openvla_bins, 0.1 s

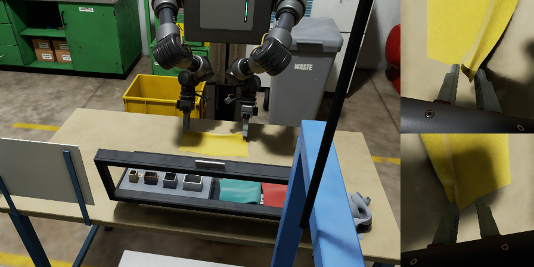R -61 -27 1456, -7 98 16, -13 15 -98, 26. L 188 -2 1421, -6 98 17, 14 -16 98, 23. Base. Camera 884, 0 -80 -60

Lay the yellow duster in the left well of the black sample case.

128 124 127 130 128 127 60 128 124 127 130 129 127 66 128 128 128
